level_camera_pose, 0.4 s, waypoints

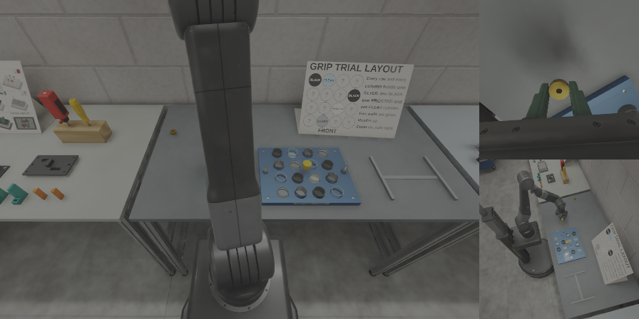R -11 586 527, 0 100 0, 51 0 86, 29. Base. Head 0 49. Camera 670, 0 75 66, 100 0 0
R497646382500600500551500586029 B500500500 E500500

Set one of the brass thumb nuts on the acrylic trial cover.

R520645377500600500515500599000 E499500
